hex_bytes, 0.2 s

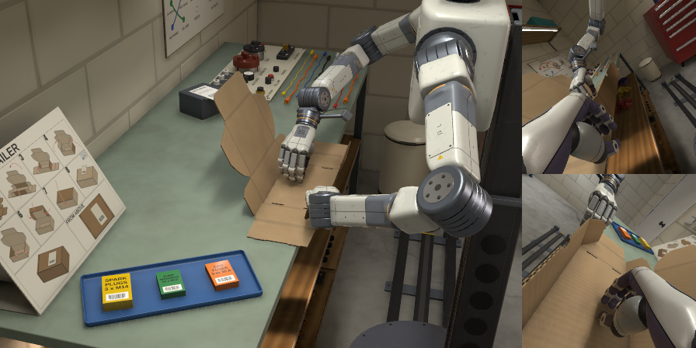R 115 844 1568, -8 98 -18, -37 -19 -91, 11, tips 15 34 124, 22 60 126, 4 60 125, -12 60 122, -28 62 109. L 170 836 1337, 3 91 42, -7 42 -90, 13, tips 15 -32 125, 21 -59 126, 4 -60 125, -12 -61 121, -28 -62 109. Base. Camera 1704, 1 47 88, 100 -1 0

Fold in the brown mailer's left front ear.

800800800800800800C198008008008008008008008008008008008008008008006F471A8088018658E1EB68017BF7E880081D7EE8008197FB800800800800800800800800800
